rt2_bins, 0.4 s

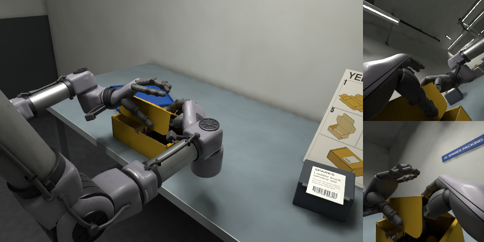R 562 -22 941, 10 93 -36, 71 19 68, 5, tips 14 37 124, 21 54 123, 5 58 123, -12 60 122, -31 60 109. L 515 -15 969, 38 -84 -37, -13 35 -93, 96, tips 14 13 123, 26 -104 125, 5 -106 126, -16 -107 122, -39 -99 105. Base. Camera 30 -562 1317, 65 60 -47, 69 -72 4

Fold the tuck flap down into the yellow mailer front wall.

0 123 128 116 129 93 128 255 128 128 128 128 128 128 128 128 128 128 128 128 128 128 128 126 128 115 129 128 130 0 129 127 128 128 128 128 128 128 128 128 128 128 128 128 128 128 128 128
